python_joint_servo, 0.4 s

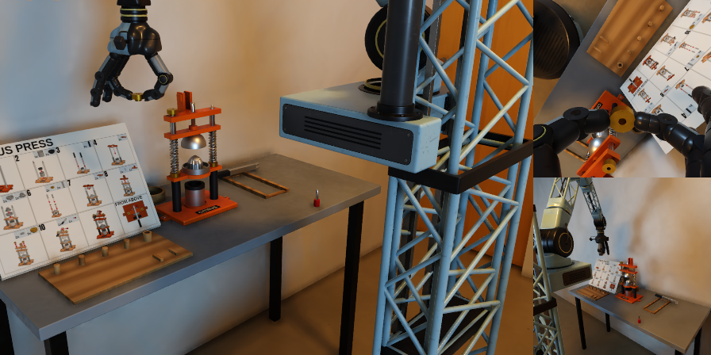R joints -25 26 4 113 -2 40 -4, 579 287 372, 0 1 -100, 83 56 1, 25, tips 0 -25 157, 30 94 176, 0 23 160, -30 95 177. Torso joints 616. Base. Camera -520 963 629, 66 -67 -34, -71 -71 1
arm.servo_j([-0.444, 0.448, 0.071, 1.978, -0.034, 0.706, -0.066])
arm.gripper.move(0.025)
arm.move_thumb(0.000, -0.025, 0.157)
arm.move_index(0.030, 0.094, 0.176)
arm.move_middle(0.000, 0.023, 0.160)
arm.move_ring(-0.030, 0.095, 0.177)
torso.move(0.616)
base.move(0.000, 0.000, 0.000)

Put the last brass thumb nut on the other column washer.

arm.servo_j([-0.321, 0.427, 0.014, 2.015, 0.004, 0.692, -0.194])
arm.gripper.move(0.010)
arm.move_thumb(0.000, -0.022, 0.156)
arm.move_middle(0.000, 0.018, 0.157)
